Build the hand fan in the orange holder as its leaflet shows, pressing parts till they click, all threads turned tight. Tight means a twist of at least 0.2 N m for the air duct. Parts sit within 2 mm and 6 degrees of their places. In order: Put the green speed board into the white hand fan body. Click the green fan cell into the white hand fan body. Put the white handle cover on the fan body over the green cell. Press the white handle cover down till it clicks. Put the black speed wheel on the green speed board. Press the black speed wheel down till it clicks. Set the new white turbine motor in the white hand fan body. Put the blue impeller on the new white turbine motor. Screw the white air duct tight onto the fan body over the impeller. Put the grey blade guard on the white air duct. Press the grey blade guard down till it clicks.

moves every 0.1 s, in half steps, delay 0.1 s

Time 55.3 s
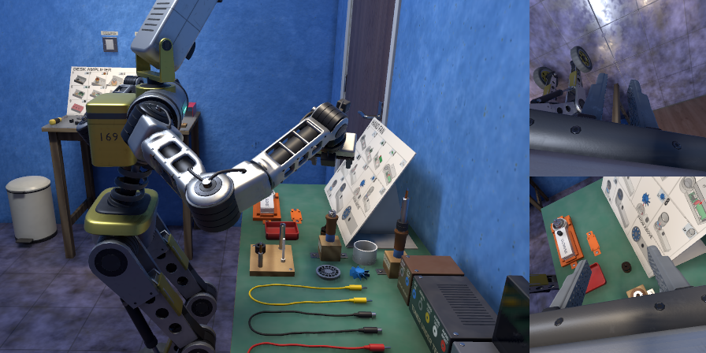C519 R542581511520564574596501473072e477574434 L377614677500600500558500581027e359588614

R536566424498528501500
R531576431498526501500
R530582440499522498500
R527588446499518498500
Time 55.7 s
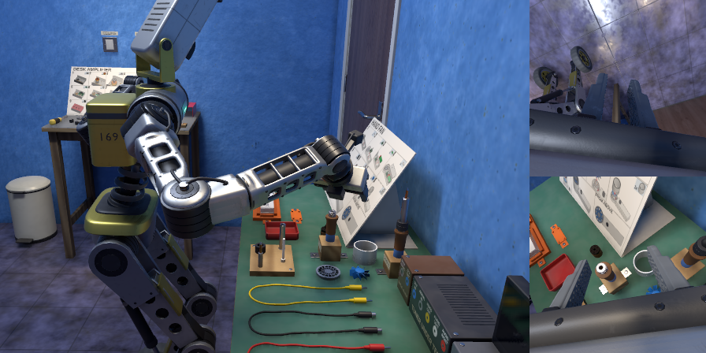C519 R550596495535564568589500454072e467574428 L378614677500600500558500581027e359588614

R521594452500516500500
R518596459500516500500
R516598463498514501500
R513588472498510501500
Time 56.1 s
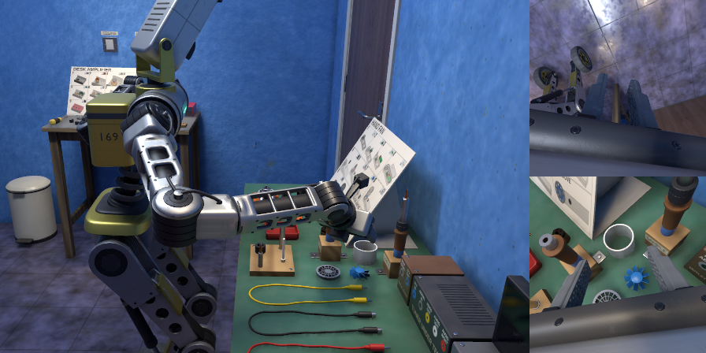C519 R555617484543564563582500443072e462578427 L377614677500600500558500581027e359588614

R508568480500508500500
R505542489
R502518496
hold
